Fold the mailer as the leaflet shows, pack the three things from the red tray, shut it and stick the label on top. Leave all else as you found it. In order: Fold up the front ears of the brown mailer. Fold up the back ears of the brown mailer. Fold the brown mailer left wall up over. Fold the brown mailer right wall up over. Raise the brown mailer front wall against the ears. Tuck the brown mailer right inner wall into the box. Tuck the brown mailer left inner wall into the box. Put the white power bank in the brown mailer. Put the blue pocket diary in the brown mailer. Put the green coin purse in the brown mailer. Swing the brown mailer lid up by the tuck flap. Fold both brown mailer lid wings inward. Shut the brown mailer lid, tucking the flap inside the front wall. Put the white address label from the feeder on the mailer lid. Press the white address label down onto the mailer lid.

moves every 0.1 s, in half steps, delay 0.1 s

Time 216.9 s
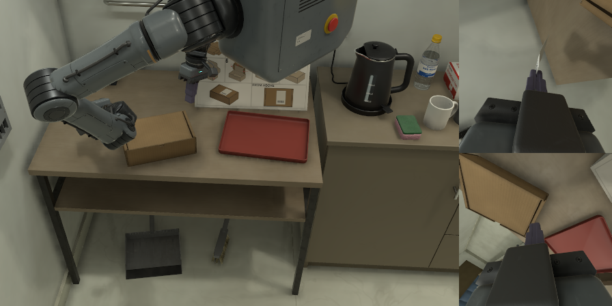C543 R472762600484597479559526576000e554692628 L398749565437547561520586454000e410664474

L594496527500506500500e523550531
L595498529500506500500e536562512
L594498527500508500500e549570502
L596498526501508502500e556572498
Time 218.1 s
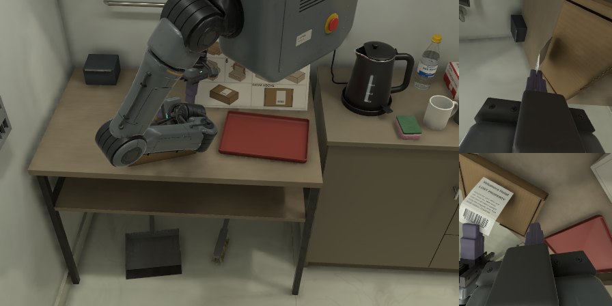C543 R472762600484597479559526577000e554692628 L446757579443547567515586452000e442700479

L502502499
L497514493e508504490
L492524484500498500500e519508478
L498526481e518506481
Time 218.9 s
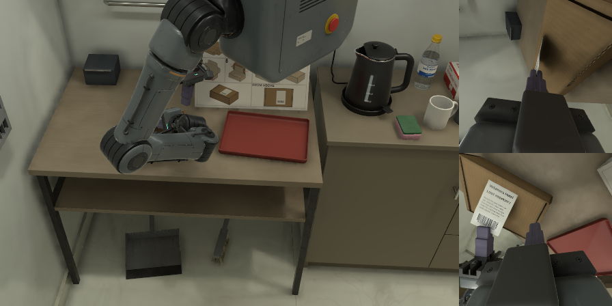C543 R466765598484597479559526577000e550691628 L447764574442547567516586452000e445701475

R404530465500498500500 L502538486
R411532470 L506540489
R419536473 L505536491
R450540483 L500520496
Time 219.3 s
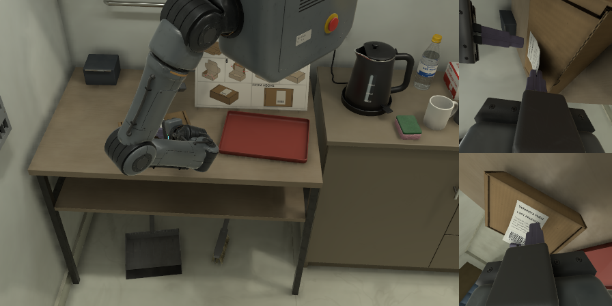C543 R445772590485597479558526577000e529687618 L447772571442547567515586452000e448702475

R484538494
R501526502
hold
hold
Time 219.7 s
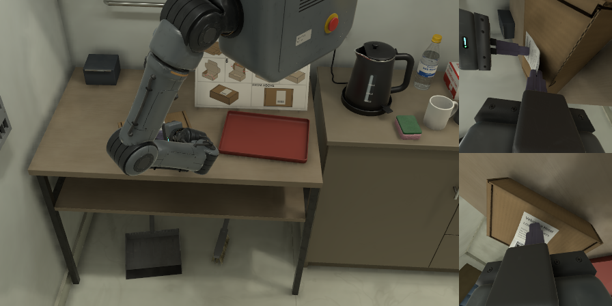C543 R441778589485597479558526577000e521685610 L447774571442547567515586452000e449703475

L502500499500500500511
hold
hold
hold
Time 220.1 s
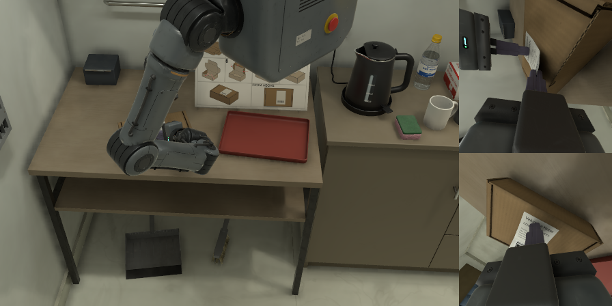C543 R441778589485597479558526577000e521685610 L447774571442547567515587452007e449703475

hold
hold
R500496500 L504488480
R501486493 L512476459
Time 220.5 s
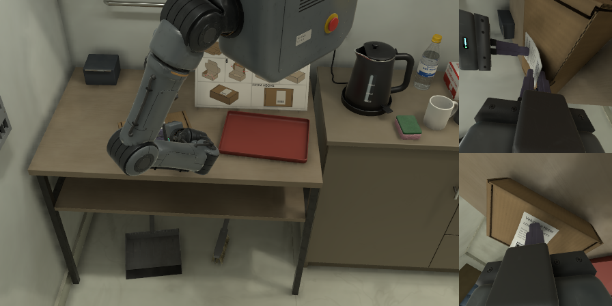C543 R441778589485597479558526577000e521685610 L448773570442547567515587452011e449703475

R512486464 L519466445e510488440
R523494439 L515458442500500500540e519484423
R519512451 L492450435500500500540e505466416
R506522480 L463440433503500501540e476448423
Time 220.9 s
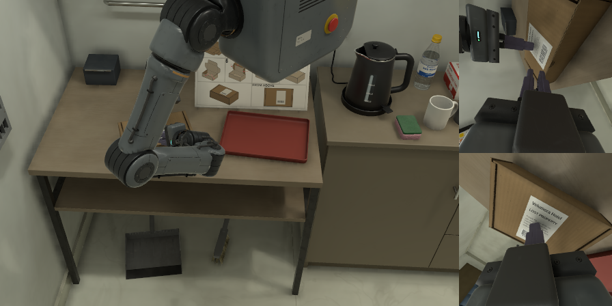C543 R444776580485597479558526577000e524688610 L451765558443548566516586452011e450700463

R497514497 L446436435503500501540
R497504499 L450442439501500502540
R500494500 L473466462500500500540
R502480495 L492490488500500500540
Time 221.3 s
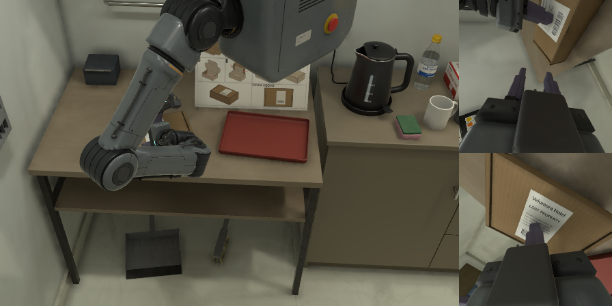C543 R444778579485597479558526577000e525689609 L441752544442547567515586452047e442687447

R512478468 L500500500500500500540
R520488442 L501502502500500500540
R517514450 L501502497500500500533
R508532479
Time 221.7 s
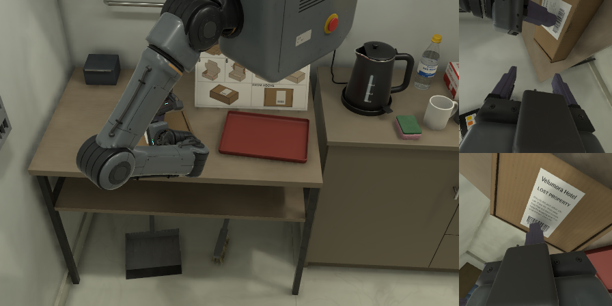C543 R447775571484597479558526577000e527691608 L441752543443547567516586452082e441685446

R501524497
R498508501
hold
hold
R505464502500500500540
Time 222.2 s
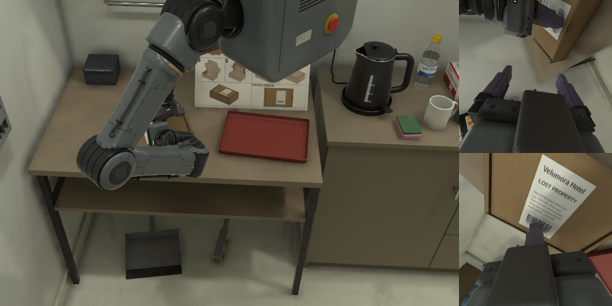C543 R447778570485597479558526577000e527692606 L441752544443547567516587452094e441685446

R515428504500500500540
R544432509501500502540
R577454513500500500540
R593470515499500498540e571512549
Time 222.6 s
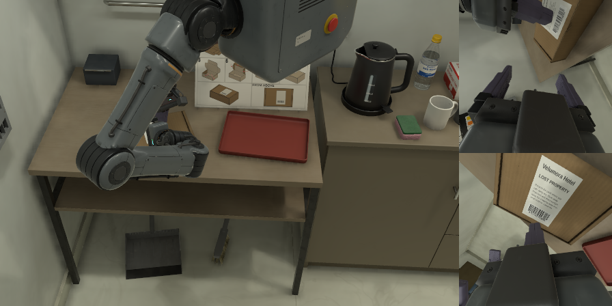C543 R452767571484597480558526577006e533694611 L440752543443547567516587452094e441685446

R593476516500500500540e563492566
R593476516500498500540e560474578
R597478515499498498540e555462580
R599478514499500498531e559464570 L500500500
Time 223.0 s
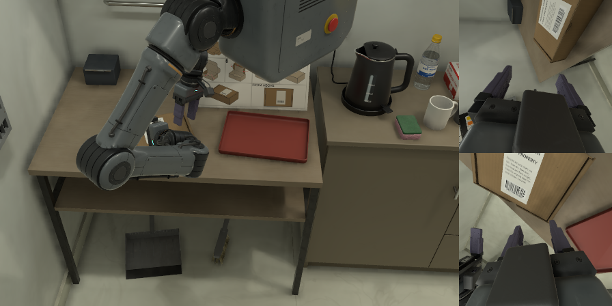C543 R472761574484597480558526577063e547693624 L440752543443547567516587452094e441685446

R592478513e566478547
R556486507e543492522
hold
R498500501
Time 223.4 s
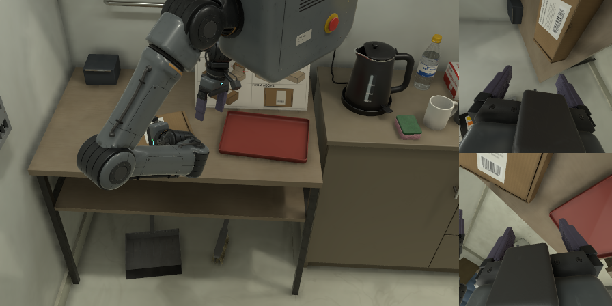C543 R490757576484597479558526577094e559688635 L441752544443547567516586452094e441685446

hold
hold
hold
hold
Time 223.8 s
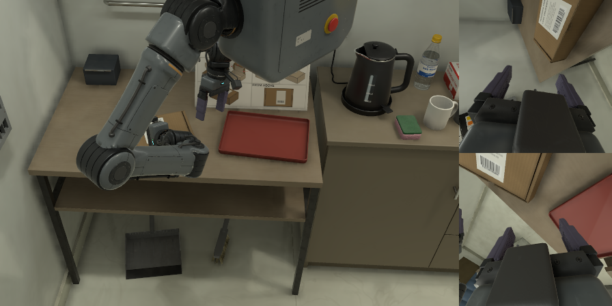C543 R490757576484597479558526577094e559688635 L441752543443547567516587452094e441685446

hold
R501500502
hold
hold
hold
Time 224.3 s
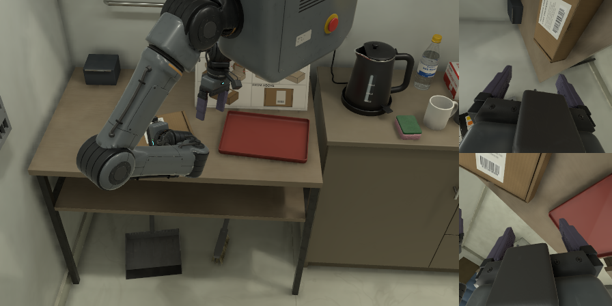C543 R490757577484597479558526577094e560688635 L441752543443547567516587452094e441685446

hold
hold
hold
hold
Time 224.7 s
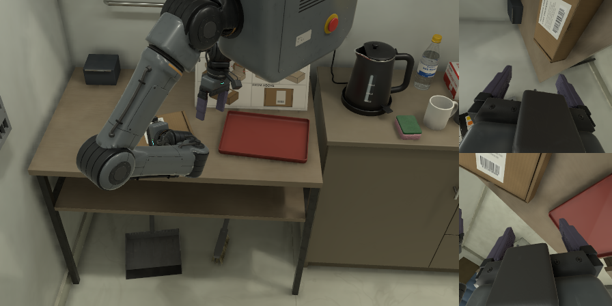C543 R490757577484597479558526577094e560688635 L441752543443547567516587452094e441685446

hold
hold
hold
hold
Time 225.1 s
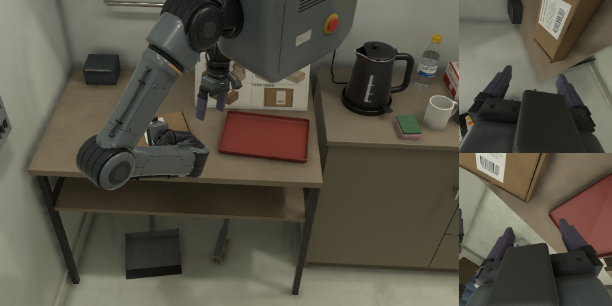C543 R490757577484597479558526577094e560688635 L441752543443547567516587452094e441685446

done
